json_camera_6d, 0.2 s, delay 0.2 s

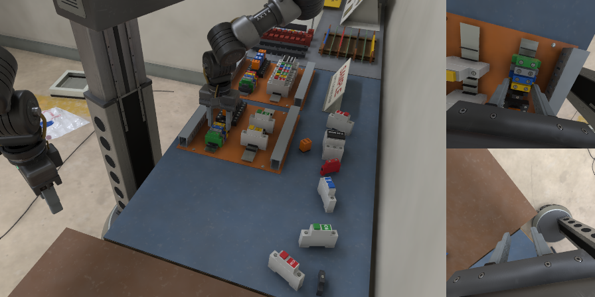R -342 101 699, -1 75 66, -68 -49 55, 42. L -11 -76 1090, 0 75 66, -94 -23 26, 47. Base. Camera 712, 1 -75 -66
{"right": {"position": [-0.342, 0.101, 0.699], "rotation": [-0.734, 0.445, -0.514, -0.679, -0.487, 0.548], "gripper": 0.042}, "left": {"position": [-0.011, -0.076, 1.090], "rotation": [-0.347, 0.617, -0.707, -0.938, -0.232, 0.258], "gripper": 0.047}, "base": [0.000, 0.000, 0.000]}

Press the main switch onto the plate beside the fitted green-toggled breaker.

{"right": {"position": [-0.342, 0.101, 0.699], "rotation": [-0.734, 0.445, -0.514, -0.679, -0.487, 0.548], "gripper": 0.042}, "left": {"position": [-0.008, -0.095, 1.071], "rotation": [-0.355, 0.616, -0.704, -0.935, -0.237, 0.264], "gripper": 0.061}, "base": [0.000, 0.000, 0.000]}
